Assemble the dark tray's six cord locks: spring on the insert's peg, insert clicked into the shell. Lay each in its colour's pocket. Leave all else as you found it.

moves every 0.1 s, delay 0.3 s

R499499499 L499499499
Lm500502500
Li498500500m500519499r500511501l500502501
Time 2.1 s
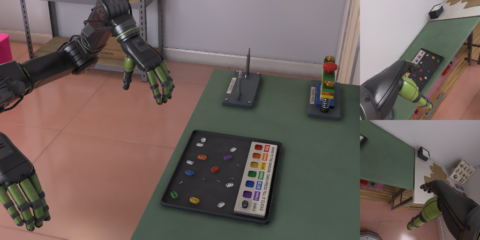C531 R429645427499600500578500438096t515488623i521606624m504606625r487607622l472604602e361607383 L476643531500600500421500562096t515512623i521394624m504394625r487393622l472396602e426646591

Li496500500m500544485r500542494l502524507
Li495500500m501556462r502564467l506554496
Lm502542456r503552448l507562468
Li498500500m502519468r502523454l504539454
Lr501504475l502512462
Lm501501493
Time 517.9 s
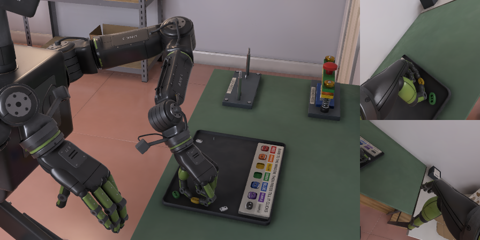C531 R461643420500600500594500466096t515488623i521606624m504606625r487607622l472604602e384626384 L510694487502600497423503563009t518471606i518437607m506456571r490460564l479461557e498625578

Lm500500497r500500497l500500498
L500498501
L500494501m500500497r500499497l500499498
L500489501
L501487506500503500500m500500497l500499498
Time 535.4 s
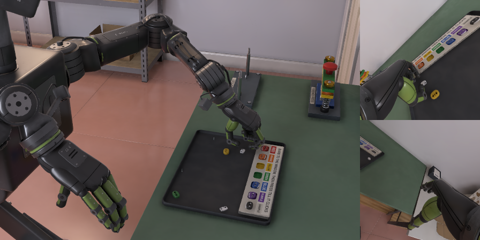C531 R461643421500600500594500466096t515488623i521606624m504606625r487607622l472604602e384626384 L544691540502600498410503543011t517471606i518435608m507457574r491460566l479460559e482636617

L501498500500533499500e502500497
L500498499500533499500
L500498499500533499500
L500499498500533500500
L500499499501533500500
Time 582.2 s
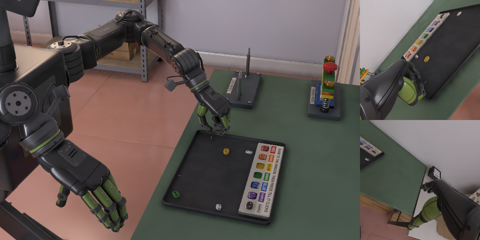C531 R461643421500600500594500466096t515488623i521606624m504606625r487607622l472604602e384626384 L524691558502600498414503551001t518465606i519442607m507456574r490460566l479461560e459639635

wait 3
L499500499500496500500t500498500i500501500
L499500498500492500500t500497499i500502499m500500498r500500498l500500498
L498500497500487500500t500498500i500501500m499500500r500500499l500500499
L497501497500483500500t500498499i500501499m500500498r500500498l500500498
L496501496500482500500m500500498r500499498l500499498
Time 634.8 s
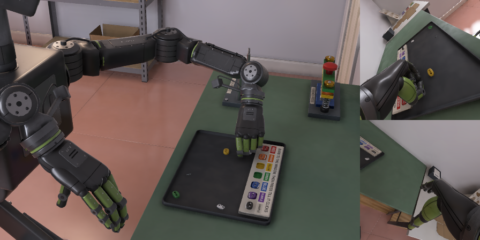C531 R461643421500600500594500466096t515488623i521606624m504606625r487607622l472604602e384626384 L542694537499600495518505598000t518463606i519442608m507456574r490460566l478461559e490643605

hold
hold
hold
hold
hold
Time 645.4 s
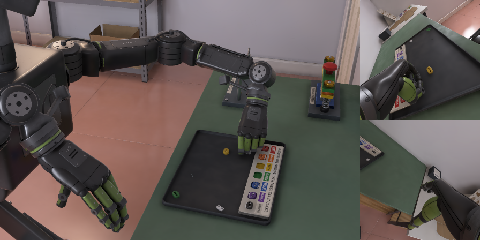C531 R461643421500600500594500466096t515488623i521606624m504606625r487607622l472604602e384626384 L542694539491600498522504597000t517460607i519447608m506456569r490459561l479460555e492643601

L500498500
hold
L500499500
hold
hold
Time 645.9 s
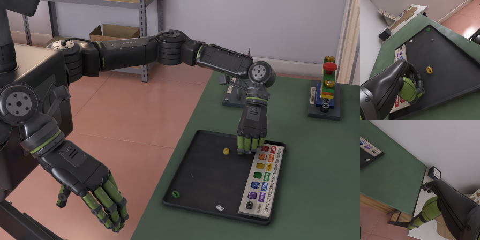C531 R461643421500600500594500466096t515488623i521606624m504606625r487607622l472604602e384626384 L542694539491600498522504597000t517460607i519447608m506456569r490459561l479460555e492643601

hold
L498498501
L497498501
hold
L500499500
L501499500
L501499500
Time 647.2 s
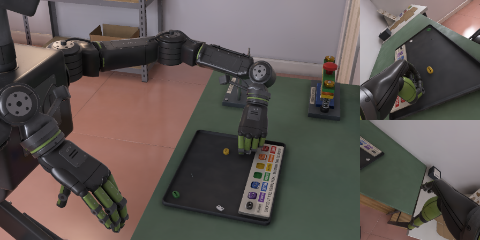C531 R461643421500600500594500466096t515488623i521606624m504606625r487607622l472604602e384626384 L542694539491600498522504597000t517460607i519447608m506456569r490459561l479460555e492643600

hold
hold
L500499500
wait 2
L500498500
hold
L500499500
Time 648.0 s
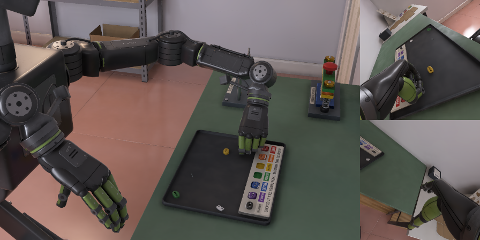C531 R461643421500600500594500466096t515488623i521606624m504606625r487607622l472604602e384626384 L543694539491600498522504597000t517460607i519447608m506456569r490459561l479460555e492643600

L500499500
L500499500
hold
hold
hold
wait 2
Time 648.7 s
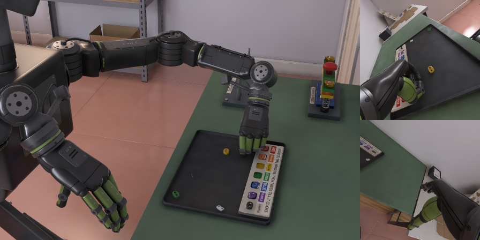C531 R461643421500600500594500466096t515488623i521606624m504606625r487607622l472604602e384626384 L543694539491600498522504597000t517460607i519447608m506456569r490459561l479460555e493643599

hold
L500499500
hold
L500499500
L501499500
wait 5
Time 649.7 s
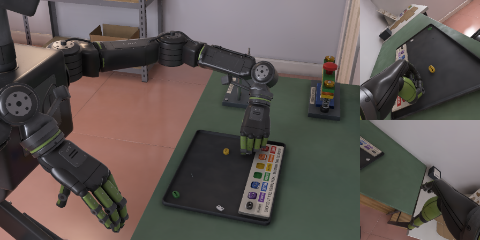C531 R461643421500600500594500466096t515488623i521606624m504606625r487607622l472604602e384626384 L544694539491600498522504597000t517460607i519447608m506456569r490459561l479460555e493643599

hold
L500499500t501496497i501504497m500500499r499500499l500500499
L501499499t501495497i501505497m500500497r499500497l500499498
L502499499501499500500
L502499499m500500497r500499497l501499498
L502498499500499500500m500499497l500499498
L502498499
L502499500500499500500r500499498l500500498
L502499500500499500500
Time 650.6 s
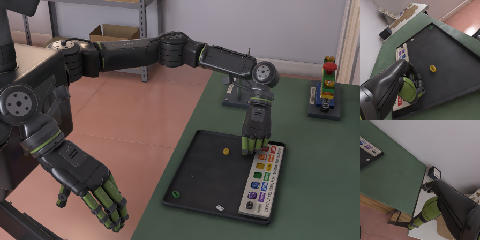C531 R461643421500600500594500466096t515488623i521606624m504606625r487607622l472604602e384626384 L545694538490600499521503598000t518460606i519447608m506456565r490458558l478459553e494643597

L502499500
L502499499500499500500
L501499499
L501499499500499499500
L502499500
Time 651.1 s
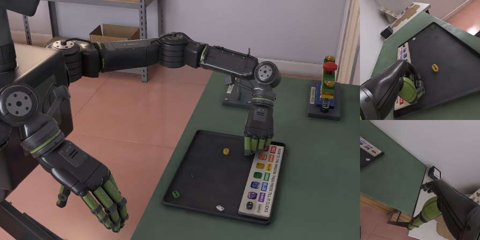C531 R461643421500600500594500466096t515488623i521606624m504606625r487607622l472604602e384626384 L546694538490600498520504598000t518460606i519447608m506455563r490457556l478459551e494643596

L502498500
hold
hold
hold
hold
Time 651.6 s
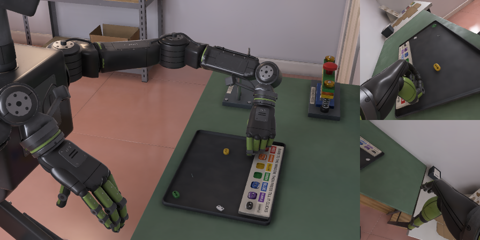C531 R461643421500600500594500466096t515488623i521606624m504606625r487607622l472604602e384626384 L548694538491600498518504598000t518460606i519447608m506455563r490457556l478459551e494643595

hold
L498499501
L496499501
L495499501
L495499501
L495499502
L495499502
L496499501
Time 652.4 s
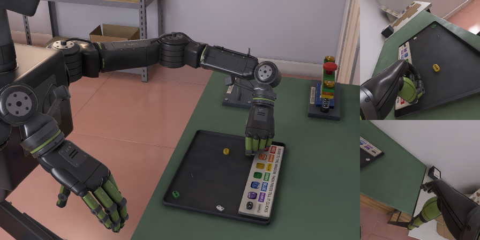C531 R461643421500600500594500466096t515488623i521606624m504606625r487607622l472604602e384626384 L546694538491600498519504598000t518460606i519447608m506455563r490457556l478459551e494643597

hold
hold
L499499501
hold
hold
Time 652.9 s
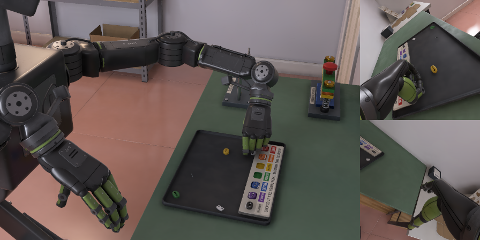C531 R461643421500600500594500466096t515488623i521606624m504606625r487607622l472604602e384626384 L545694538491600498519503598000t518460606i519447608m506455563r490457556l478459551e493643598

hold
Lt500498499i501503499
Lt500501500i500501500
Lt500502500i500498500
Lt500504500i499495500
Lt500510500i498488500m500500502r500501502l500501501
Lm500501506r500503503l501502505
Lm500500506r500502506l500501504
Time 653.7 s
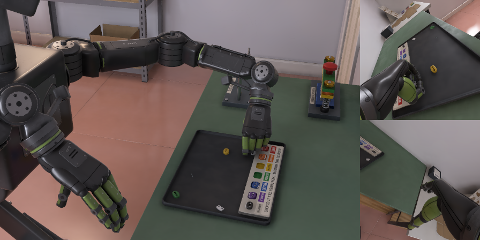C531 R461643421500600500594500466096t515488623i521606624m504606625r487607622l472604602e384626384 L545694539491600498518504598000t518462606i519446608m506455563r490457556l478459551e493643599

Lt500503500m500500506r500501504l501502504
Lm500500505l501501504
Lm500501504r500499504l501501504
Lm500501503l500499503
Li500500499r500500502l500500502
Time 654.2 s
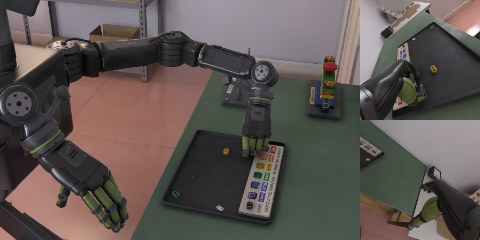C531 R461643421500600500594500466096t515488623i521606624m504606625r487607622l472604602e384626384 L545694539491600498518504598010t517471606i517435608m506456570r490460561l478461555e493643599

Lm500500501r500500502l500500501
Lr500501501
Lr500501501
L499499500499499499500t500499500i500501500
L499499500499497497500t500496499i500504499m500500499r500500499l500499499
L499498501498496495500t500495500i501505500m500499500r500500501l501500500
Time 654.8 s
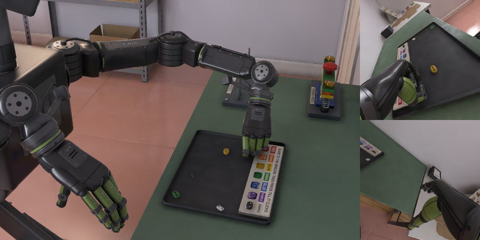C531 R461643421500600500594500466096t515488623i521606624m504606625r487607622l472604602e384626384 L545694539491600498518504598010t518471606i518435608m506457574r490459565l478461560e493643599

L498498501498496494500r500500501
L498499501499497495500i500504501m500500501r500500501
Lt500499500i500504500
Lt500498500i500503500
Lt500498500
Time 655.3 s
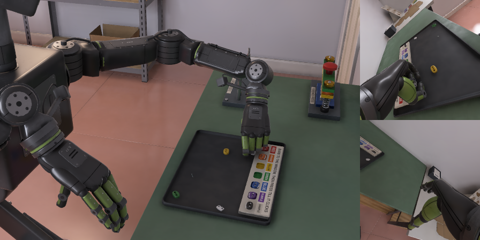C531 R461643421500600500594500466096t515488623i521606624m504606625r487607622l472604602e384626384 L545694539498600495513505599003t518466606i518440608m506456574r490460566l479461560e490643605

Lt500500499i500502499
Lt500497498i501505498m500500498r500500498l500499498
Lt500500499i500501499m499500500r499500500l500499500
Lt501496499i501504499m500500498r500500498l500500499
Lt500500501i500497501m500500501r500500501l500500501
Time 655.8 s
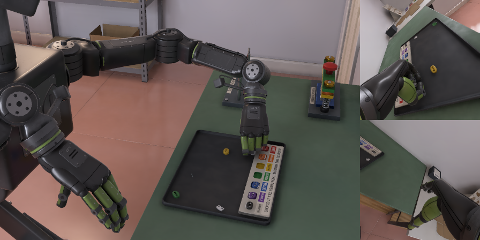C531 R461643421500600500594500466096t515488623i521606624m504606625r487607622l472604602e384626384 L545694539499600495513505599000t518464605i519444607m507457574r490460566l479461559e490643605

hold
Li499497501l500500501
hold
Lt500500501
hold
hold
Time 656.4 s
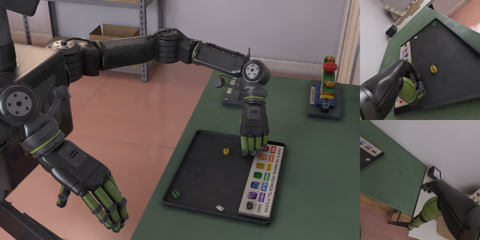C531 R461643421500600500594500466096t515488623i521606624m504606625r487607622l472604602e384626384 L545694539499600495513505599000t518463607i519443607m506457574r490460566l479461560e490643605

hold
hold
L499500500
hold
L499499500
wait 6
Lt500495500i501504501
hold
Li501505500
Lt500500499i500502499
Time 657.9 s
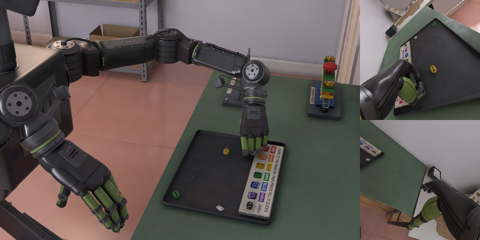C531 R461643421500600500594500466096t515488623i521606624m504606625r487607622l472604602e384626384 L545694538499600495513505599000t518462607i519444608m506457574r490460566l479461560e490643605

Lt500498498i500503498m500500498r500500498l500500498
Lm500500497r500500497
Lm500500497l501500497
Lm500500497r500500497
Lm500500497r500499498l500499498
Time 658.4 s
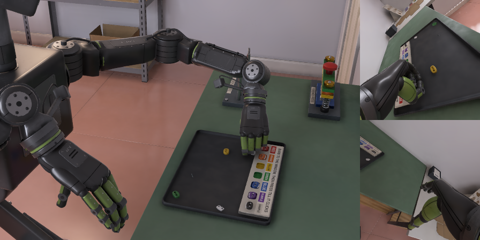C531 R461643421500600500594500466096t515488623i521606624m504606625r487607622l472604602e384626384 L545694538499600495513505599000t518460607i519447608m506457572r490460564l478461558e490643605

L499498500500501501500r500499498e503496497
L499498500501502504500
L500498500501503505500
L500498500501504505500
L500499500501504504500
L500499500
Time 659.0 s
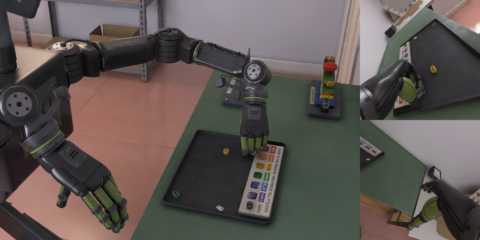C531 R461643421500600500594500466096t515488623i521606624m504606625r487607622l472604602e384626384 L544694538496600496515504599000t518460607i519447608m507457569r490459561l478460556e491642602

L500499500501500501500
L501499500
hold
hold
hold
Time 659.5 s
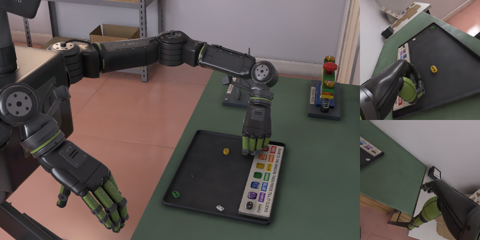C531 R461643421500600500594500466096t515488623i521606624m504606625r487607622l472604602e384626384 L545694538490600498518504598000t518460607i519447608m507457569r490459561l478460556e493642598

hold
hold
hold
hold
L499498500
L499497500
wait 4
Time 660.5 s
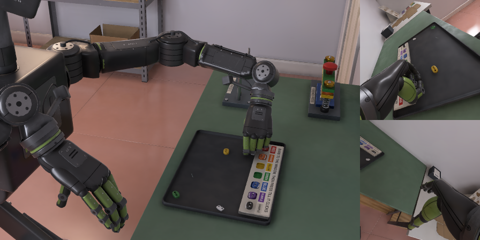C531 R461643421500600500594500466096t515488623i521606624m504606625r487607622l472604602e384626384 L545693538490600498518504598000t518460607i519447608m507457569r490459561l478460556e493642598

L500500500
hold
hold
L499499501
hold
hold
L499499500
hold
hold
L499500500
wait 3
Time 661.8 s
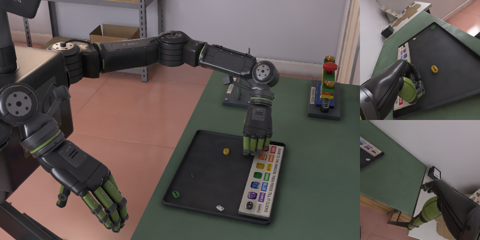C531 R461643421500600500594500466096t515488623i521606624m504606625r487607622l472604602e384626384 L545694538490600498518504598000t518460607i519447608m507457569r490459561l478460556e493642598

hold
L500500501
hold
L499499500
hold
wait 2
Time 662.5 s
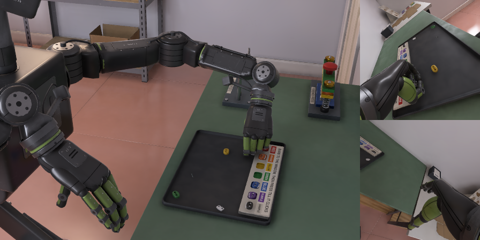C531 R461643421500600500594500466096t515488623i521606624m504606625r487607622l472604602e384626384 L545694538490600498518504598000t518460607i519447608m507457569r490459561l478460556e493643598

hold
hold
hold
hold
hold
hold
L500499501
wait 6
L500499499
hold
L500499500
hold
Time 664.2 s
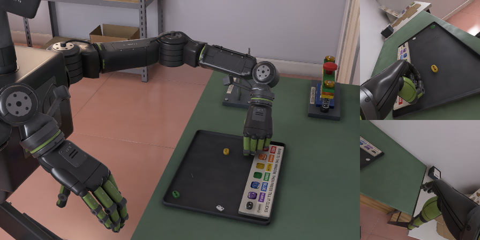C531 R461643421500600500594500466096t515488623i521606624m504606625r487607622l472604602e384626384 L546694538490600498518504598000t517460607i519447608m507457569r490459561l478460556e493643598

L500498500
hold
L500499500
hold
L500499500
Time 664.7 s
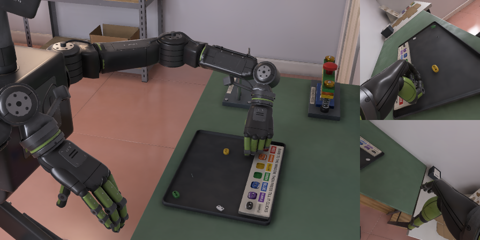C531 R461643421500600500594500466096t515488623i521606624m504606625r487607622l472604602e384626384 L546694538490600498518504598000t517460607i519447608m507457569r490459561l478460556e494643597

hold
hold
hold
hold
hold
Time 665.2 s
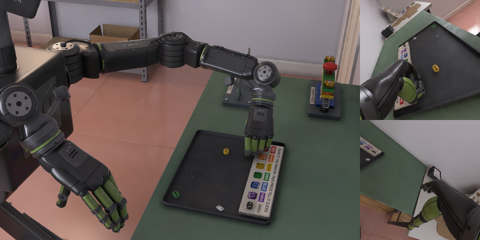C531 R461643421500600500594500466096t515488623i521606624m504606625r487607622l472604602e384626384 L546694538490600498518504598000t517460607i519447608m507457569r490459561l478460556e494643597

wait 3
L500499501
hold
L501499500
hold
hold
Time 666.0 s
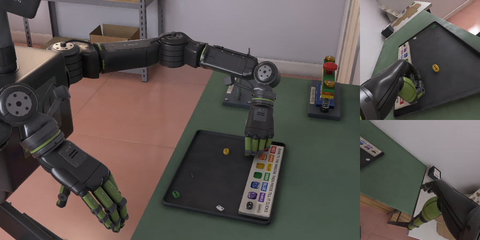C531 R461643421500600500594500466096t515488623i521606624m504606625r487607622l472604602e384626384 L546694538490600498518504598000t518460607i519447608m507457569r490459561l478460556e494643597

L500499499
hold
L500499500
hold
hold
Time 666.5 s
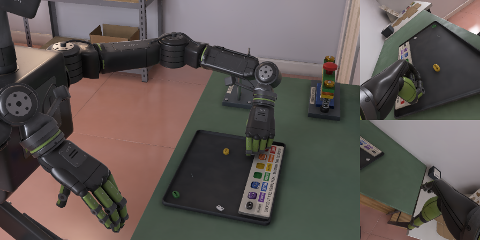C531 R461643421500600500594500466096t515488623i521606624m504606625r487607622l472604602e384626384 L547694538490600498518504598000t518460607i519447608m507457569r490459561l478460556e494643596

hold
hold
Lt501495497i501504498m500499499r500499499l501500499
L500499500t501494497m500500497r500499497l501499498
hold
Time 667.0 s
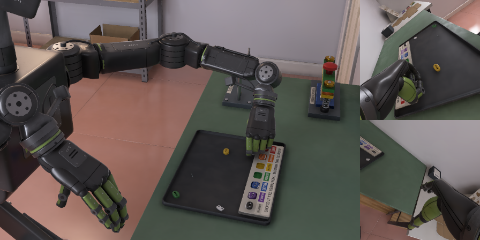C531 R461643421500600500594500466096t515488623i521606624m504606625r487607622l472604602e384626384 L547694538490600498518504598000t518460607i519447608m507457569r490459561l478460556e494643596

L500499500t500494497m500500497l500499498
Li500505497m500499498r499499498l500500498
hold
Lm500499498r500499498l500500498
hold
